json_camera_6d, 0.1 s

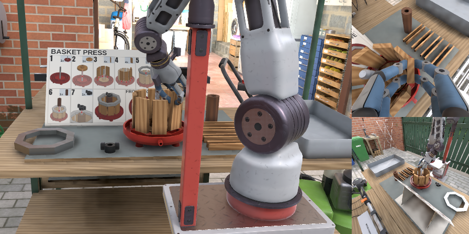R 2 -66 1151, 30 62 72, 82 22 -53, 7, tips 19 -10 146, 18 13 146, -18 11 146, -18 -12 146. Base. Camera 472, 5 -95 -31
{"arm": {"position": [0.002, -0.066, 1.151], "rotation": [0.489, -0.751, 0.443, 0.817, 0.217, -0.534], "gripper": 0.007, "thumb": [0.019, -0.010, 0.146], "index": [0.018, 0.013, 0.146], "middle": [-0.018, 0.011, 0.146], "ring": [-0.018, -0.012, 0.146]}, "base": [0.000, 0.000, 0.000]}

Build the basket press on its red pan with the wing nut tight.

{"arm": {"position": [0.001, -0.061, 1.152], "rotation": [0.461, -0.764, 0.452, 0.835, 0.201, -0.512], "gripper": 0.000, "thumb": [0.018, 0.020, 0.127], "index": [0.018, -0.028, 0.118], "middle": [-0.018, -0.029, 0.118], "ring": [-0.018, 0.025, 0.122]}, "base": [0.000, 0.000, 0.000]}
